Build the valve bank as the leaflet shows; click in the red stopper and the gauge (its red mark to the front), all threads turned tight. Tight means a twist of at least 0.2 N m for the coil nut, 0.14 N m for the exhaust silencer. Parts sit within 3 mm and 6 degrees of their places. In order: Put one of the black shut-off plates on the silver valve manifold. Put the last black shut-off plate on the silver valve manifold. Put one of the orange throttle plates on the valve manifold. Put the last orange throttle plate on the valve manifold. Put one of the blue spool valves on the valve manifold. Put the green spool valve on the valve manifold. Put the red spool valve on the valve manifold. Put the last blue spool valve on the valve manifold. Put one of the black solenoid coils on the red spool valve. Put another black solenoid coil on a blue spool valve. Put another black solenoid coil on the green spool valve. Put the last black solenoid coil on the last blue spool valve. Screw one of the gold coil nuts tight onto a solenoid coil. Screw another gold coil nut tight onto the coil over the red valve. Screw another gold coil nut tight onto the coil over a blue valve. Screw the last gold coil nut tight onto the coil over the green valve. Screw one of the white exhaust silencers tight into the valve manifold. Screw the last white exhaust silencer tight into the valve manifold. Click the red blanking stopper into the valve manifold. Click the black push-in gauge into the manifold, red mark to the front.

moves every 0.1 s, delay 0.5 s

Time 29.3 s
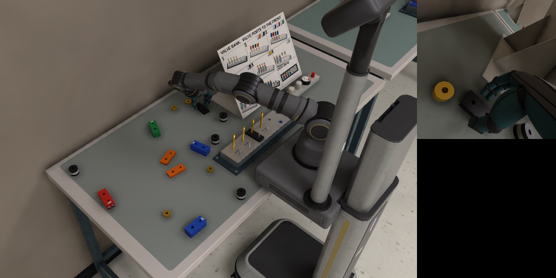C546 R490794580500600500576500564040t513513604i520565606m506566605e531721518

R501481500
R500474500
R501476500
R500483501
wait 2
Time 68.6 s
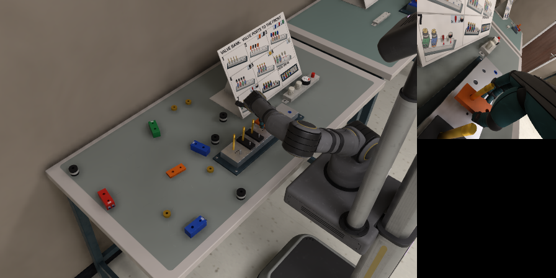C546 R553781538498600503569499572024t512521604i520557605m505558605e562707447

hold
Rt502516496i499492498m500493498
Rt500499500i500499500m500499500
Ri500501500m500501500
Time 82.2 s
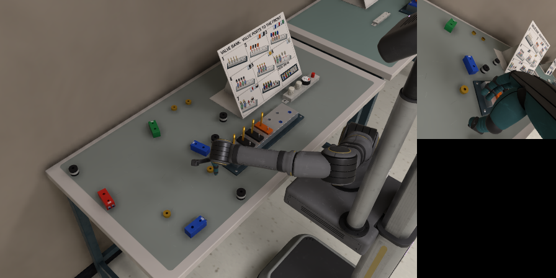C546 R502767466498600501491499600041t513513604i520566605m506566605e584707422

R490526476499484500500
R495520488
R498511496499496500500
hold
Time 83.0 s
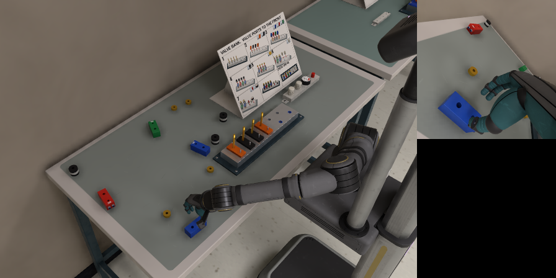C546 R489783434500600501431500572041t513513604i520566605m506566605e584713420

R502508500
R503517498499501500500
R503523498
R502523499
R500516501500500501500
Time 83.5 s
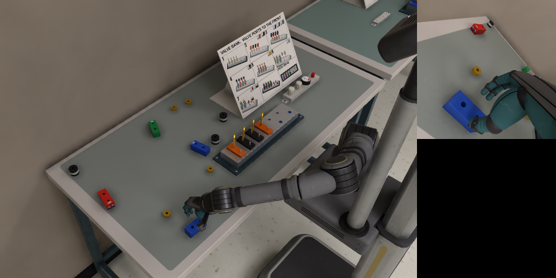C546 R489784434500600500430500571041t513513604i520566605m506566605e584713420

hold
hold
hold
hold
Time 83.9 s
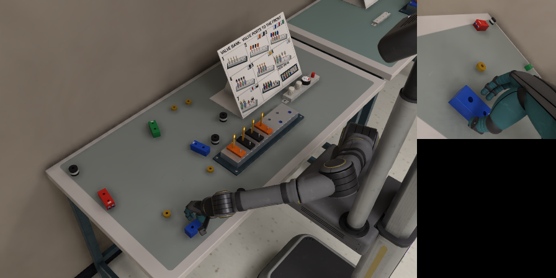C546 R490790433500600500431501572041t513513604i520566605m506566605e583716419

R500500501e498497502
Re494488508
Re490481514
Re487477519
Re486477521
Re486478523
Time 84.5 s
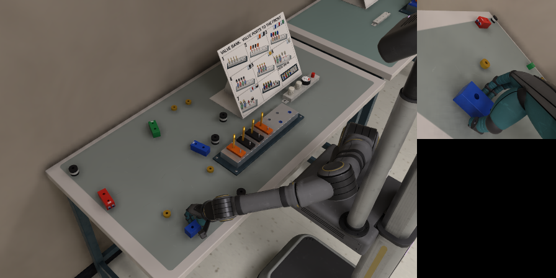C546 R490792433500600500431500572041t513513604i520566605m506566605e583717419

Re485481524
Rt500505500i500496500m500496500e487485522
R500499501500501500500t500511500i500490500m500490500
Rt500507500i500493500m500493500
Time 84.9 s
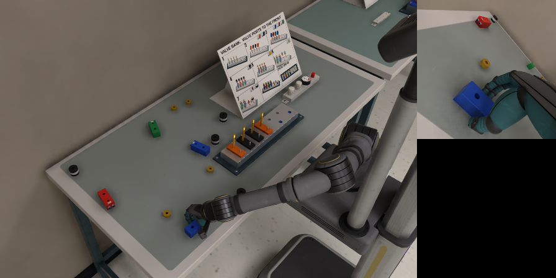C546 R490793433500600500431500572041t513513604i520566605m506566605e580710424

Rt501511498i499495499m499495498e497498504
Rt502522493i499491497m499491496
Rt504533486i498485495m499485493
R501499501t503531487
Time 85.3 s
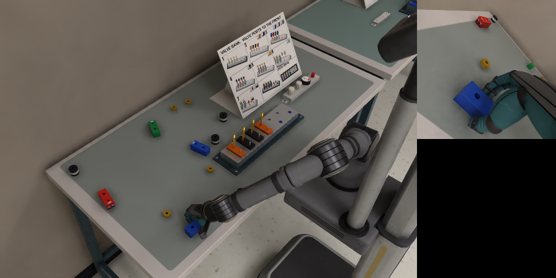C546 R490793433500600500431500572037t513515604i520564605m506564605e576705431

Rt503531487i498482495m499483494
R502495502
R504487504
R509477509500502500500t503532486
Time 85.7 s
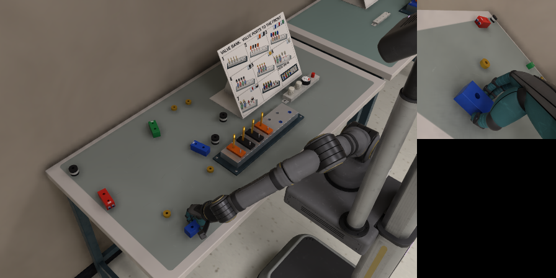C546 R490793433500600500431500573025t513522604i520559605m505559604e575704432

R520468519500505500500
R532463531500509500500
R543461542500513500500
R549461550500516499500t503531487i498484495m501485494
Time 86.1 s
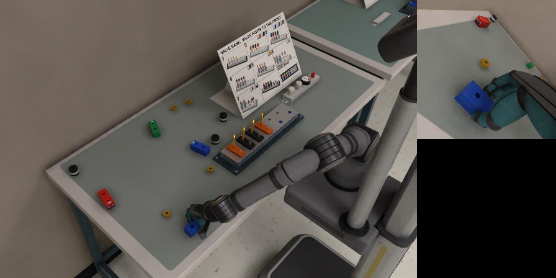C546 R490792433500600500431500573024t513522604i520558605m504558605e575703432

R552464555500518499500
R552466559500520499500
R551470561500522499500
R550472564500524499500
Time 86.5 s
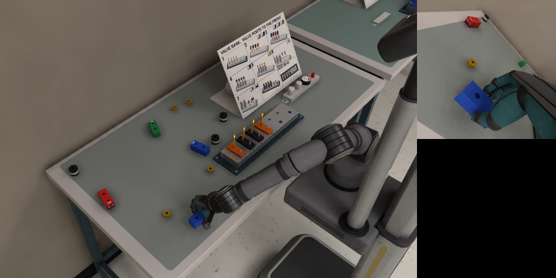C546 R497782440499600500436499577024t513522604i520558605m504558605e583692436

R548474566500526499500
R546476568500527499500
R543478570500529499500
R541481573501530499500
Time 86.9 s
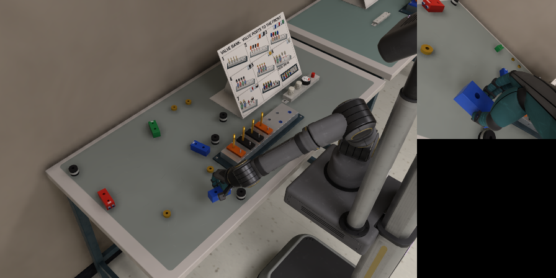C546 R513770457499600500452500588024t513522604i519558605m506558605e595679446

R539483575501532499500t502530487m499486494
R537486577501534499500
R534488578501535499500
R531492579501536500500
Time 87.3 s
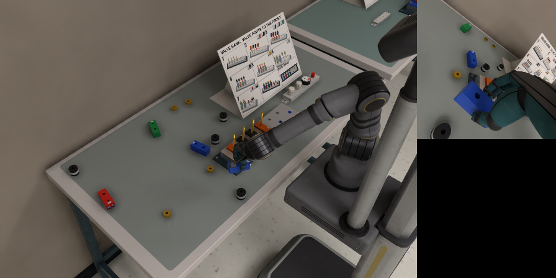C546 R529762478499600499479501598024t513522604i519558605m506558605e604672464

R528496578501537500500e465507461
R524501574501535500500
R519506565501531500500
R513511552501524500500
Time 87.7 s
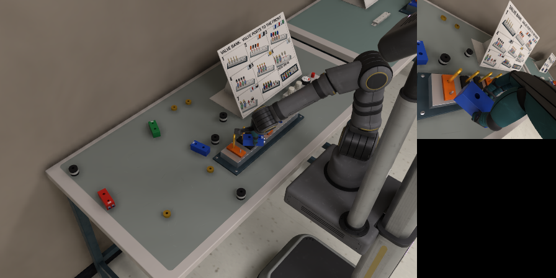C546 R541756502500600499515501599024t512522604i519558605m506558605e608671477

R509517536501517500500
R505517521
R503512509501504500500
Rt504530487i499484495m498484494
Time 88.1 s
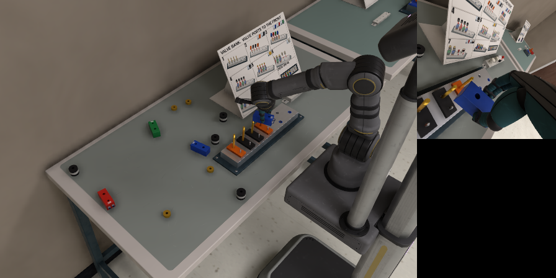C546 R550756527500600499553501585024t512522604i519558605m506559605e595674465

hold
hold
hold
R500500501500502500500
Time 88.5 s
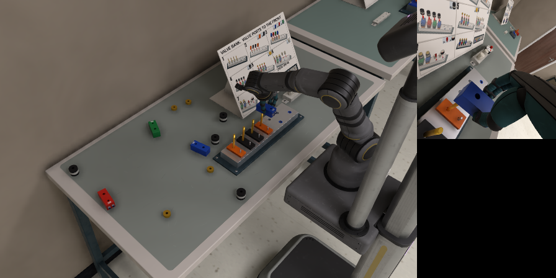C546 R553761538500600500568500573024t511522604i519558605m506559605e583679465

R499502501500504500500
R499504501
R499506501
R500506501500501500500
R500506501
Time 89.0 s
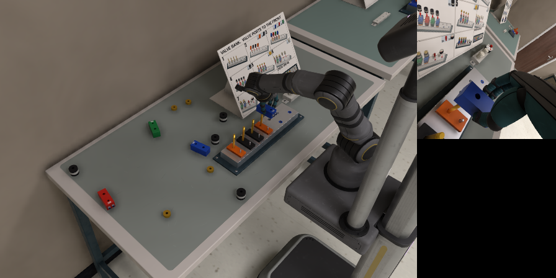C546 R553762538500600500568500573024t512522604i520558605m505559605e583679465

hold
hold
hold
hold
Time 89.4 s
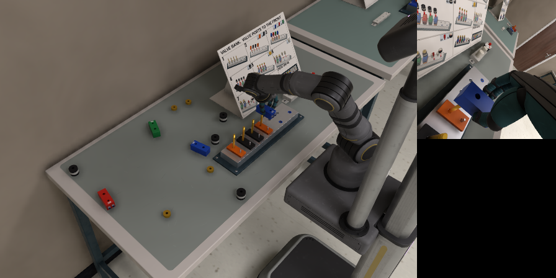C546 R552763539500600501571499571024t512522604i520558605m505559605e581681465

R501507501
R501515501t505530488m500485494
R501525501
R500531501500500501500
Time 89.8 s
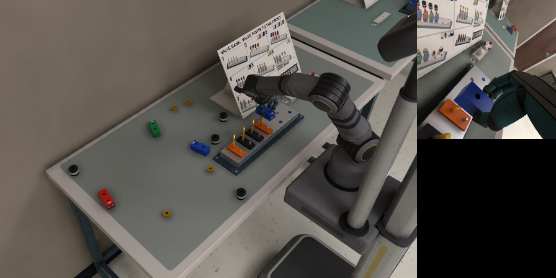C546 R552765539500600501571500570024t512522604i520558605m505559605e580681465

R500531500
R500526500
R500520501
R500516501
R500510501
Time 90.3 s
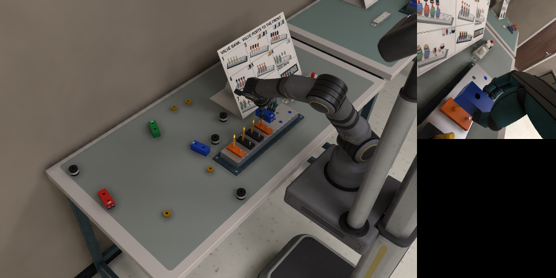C546 R553770539500600501571499570024t512522604i520558605m505559605e576684465

hold
hold
hold
Rt502516496i499492498m500492498
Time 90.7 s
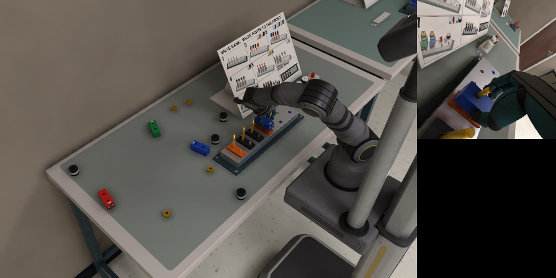C546 R552779539500600501571500570024t512522604i520558605m505559605e572687465

Rt499500500i500499500m500499500
Rt500499500i500501500m500501500
Rt500499500i500502500m500502500
Rt500499500i500502500m500502500
Rt500498500i500503500m500503500
Rt501495500i500504500m500504500
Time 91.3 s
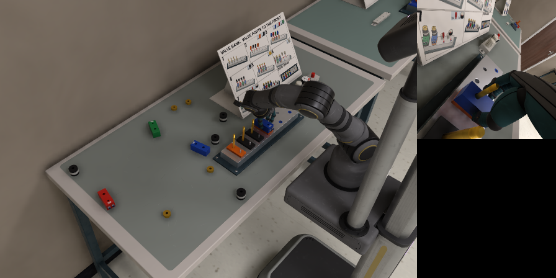C546 R552780539499600501571500570026t512521604i520558605m505559605e571688465

Rt501496500i500502500m500503500
R501494501t501498500m500500499
R501486501m500499500
R501473501
R500460500
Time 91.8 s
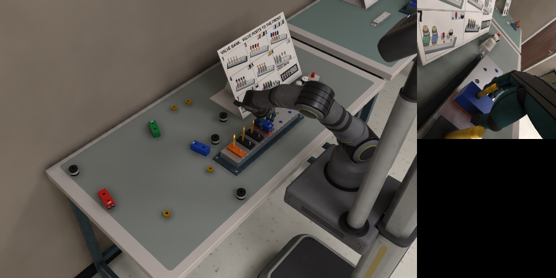C546 R552780539499600501571500570033t512517604i520562605m505563605e571688465

R499454501
R496457501500498500500
R487467503500493499500
R473478504500487499500
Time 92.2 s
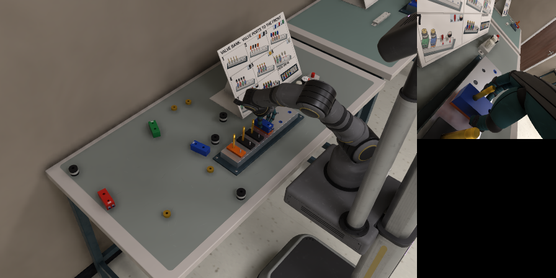C546 R552777539499600501571500570035t513515604i520563605m505563605e573686465

R457490506500480499500
R443502508500474500500
R433513510500470500500
R429522511500468500500
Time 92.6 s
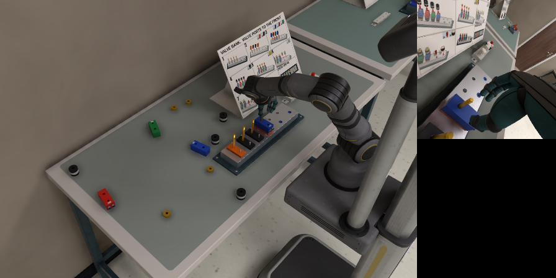C546 R551763539499600501569500572035t513515604i520563605m505563605e581680465

R429529511500468500500
R431534512500469501500
R438534512499471501500
R448529512499474501500
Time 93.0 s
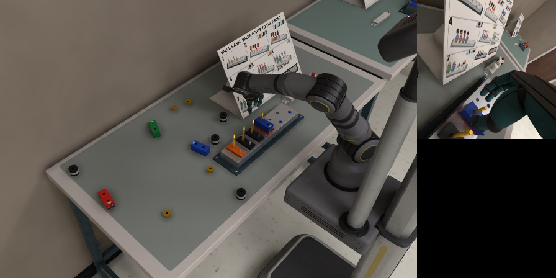C546 R535761541500600501549499587035t513515604i520563605m505563605e576684466

R460522510500478501500
R472515508500483501500
R483509505500489501500
R492504503500494501500
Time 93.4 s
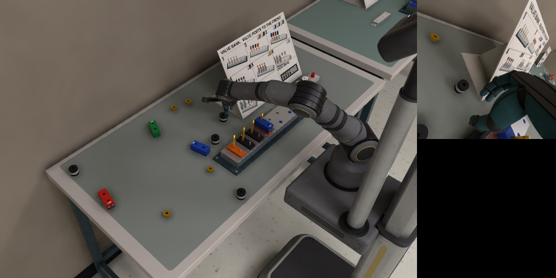C546 R512771544501600500516500599035t513515604i520563605m505563605e565693471

hold
R499500501500499501500
hold
hold
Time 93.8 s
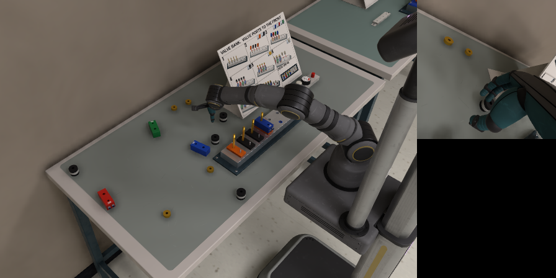C546 R500778547501600500494500600035t513515604i520563605m505563605e561699476

hold
B499502499
B498506497
R501499500 B497511495
B495516493
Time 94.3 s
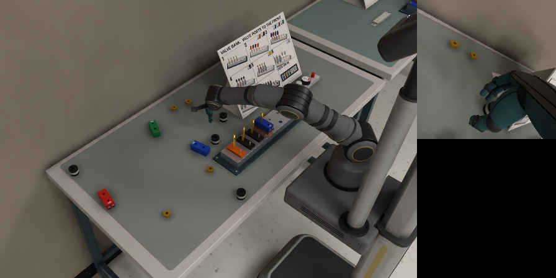C546 R500778547500600500492500600035t513515604i520563605m505563605e561699477

B493521491
B492526489
B491531487
B490535485
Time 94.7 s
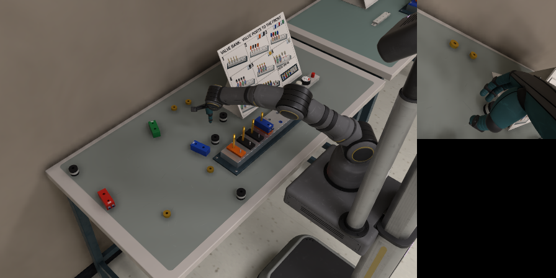C546 R499778546500600500493500600035t513515604i520563605m505563605e560699475

B488539483
B487543481
B486548479
B485552477
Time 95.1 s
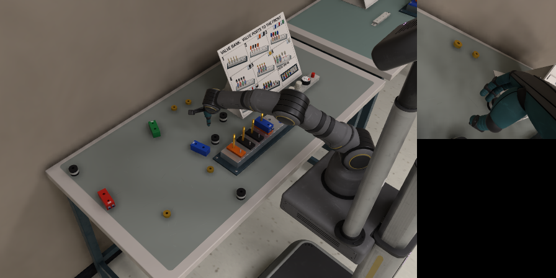C546 R497778541500600500496500600035t513515604i520563605m505563605e556699468

B484555476
B483558474
B482561473
B481564472
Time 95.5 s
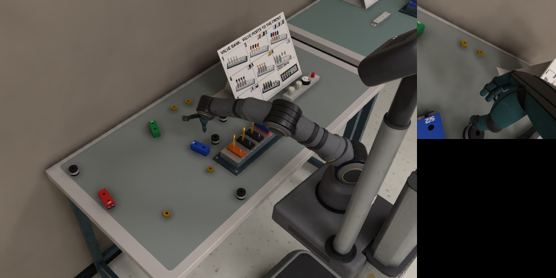C546 R493778531500600500501500600035t513515604i520563605m505563605e548699456

B480567471
B480570469
B480572468
B479574468
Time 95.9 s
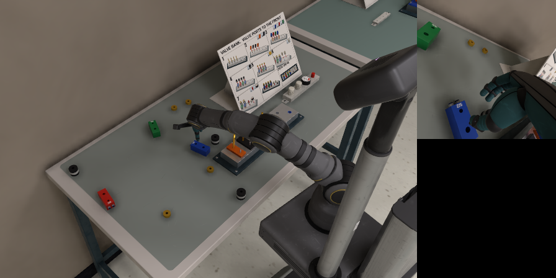C546 R487778519500600500508500600035t513515604i520563605m505563605e536699440

B479575468
B478576467
B478577466
B478577466
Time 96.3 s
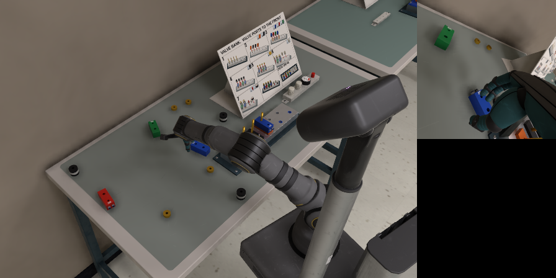C546 R479778505500600500517500599035t513515604i520563605m505563605e521699422

B478578466
B478578466
B478578466
B478576466
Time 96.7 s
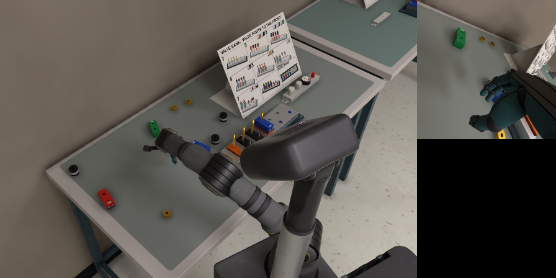C546 R468778490500600500526500597035t513515604i520563605m505563605e502699404

B479575467
B479574468
B479573468
B479571469
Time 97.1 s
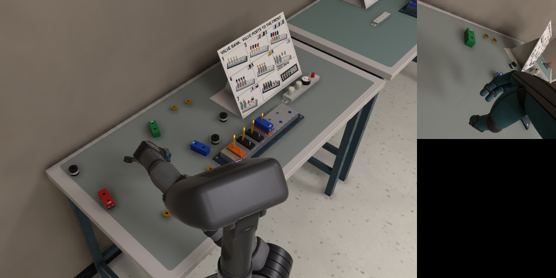C546 R456778477500600500535500594035t513515604i520563605m505563605e482699387

B480569470
B481566471
B482563472
B483560474
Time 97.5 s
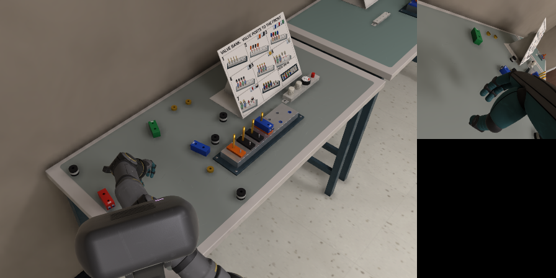C546 R443778465500600500543500590035t513515604i520563605m505563605e460699373

B484557475
B484554476
B485550478
B486546480
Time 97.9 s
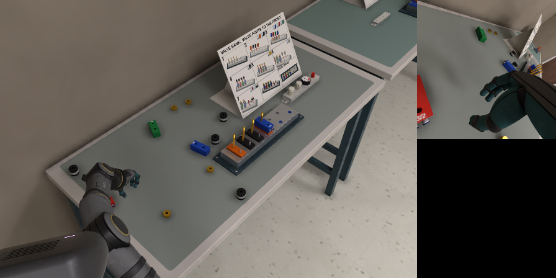C546 R431778455500600500551500586035t513515604i520563605m505563605e440699362

B488541482
B489537484
B490533486
B491529487
